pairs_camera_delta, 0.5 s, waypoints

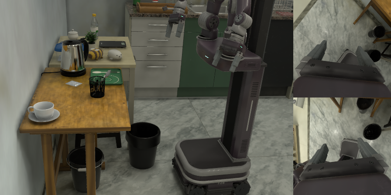R 152 -361 1981, -23 97 1, -50 -13 85, 94. L 358 -147 1597, -37 92 12, -62 -34 71, 94. Base. Camera 1512, 4 -91 -41

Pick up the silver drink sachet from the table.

R: position x=+0 y=+0 z=+0 rotation rx=-0.3 ry=-0.1 rz=+0.1 | L: position x=+0 y=+0 z=+0 rotation rx=-0.3 ry=+0.0 rz=+0.0 | base forward=+43 left=+39 turn_left=+0.8
